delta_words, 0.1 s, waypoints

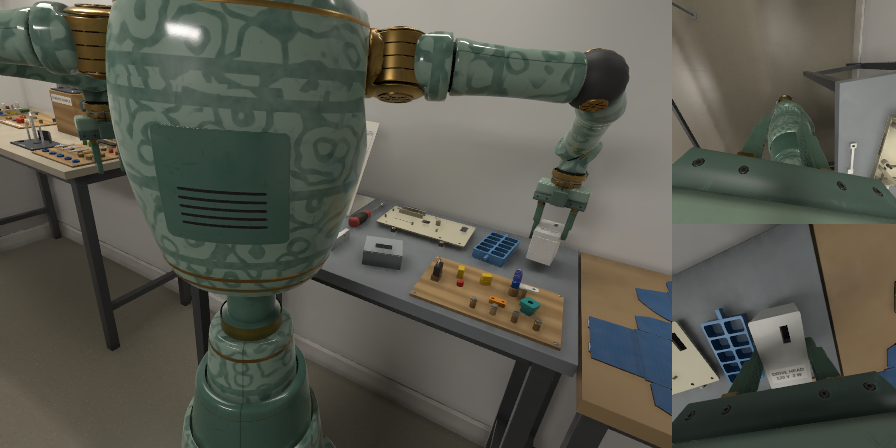R 560 376 867, 0 100 0, 80 0 -60, 56. L -522 308 913, 0 100 0, 80 0 60, 38. Base. Camera 1332, 3 42 91, 100 -7 0

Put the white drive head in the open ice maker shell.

R left 112 up 37 away 4 tipaway 0 close 10 L left 1 tipaway 0 B500500500
